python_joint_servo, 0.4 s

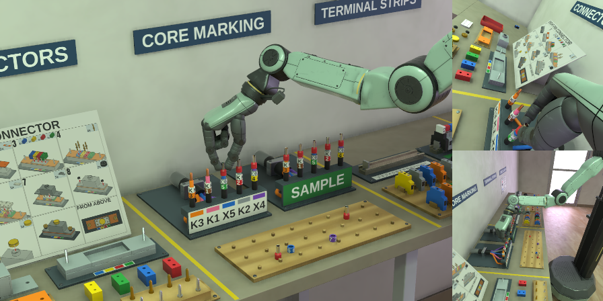R joints -10 38 57 31 -69 -47, 746 234 142, -3 8 -100, 60 80 5, 0, tips 19 44 148, 22 66 150, 8 53 76, -14 51 67. Torso joints 761. Base. Camera -478 1261 804, 71 -60 -37, -65 -76 -3
arm.servo_j([-0.169, 0.664, 0.998, 0.544, -1.210, -0.815])
arm.gripper.move(0.000)
arm.move_thumb(0.019, 0.044, 0.148)
arm.move_index(0.022, 0.066, 0.150)
arm.move_middle(0.008, 0.053, 0.076)
arm.move_ring(-0.014, 0.051, 0.067)
torso.move(0.761)
base.move(0.000, 0.000, 0.000)

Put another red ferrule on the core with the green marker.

arm.servo_j([-0.170, 0.664, 0.995, 0.544, -1.205, -0.818])
arm.move_thumb(0.020, 0.051, 0.146)
arm.move_index(0.023, 0.060, 0.148)
arm.move_ring(-0.014, 0.051, 0.068)
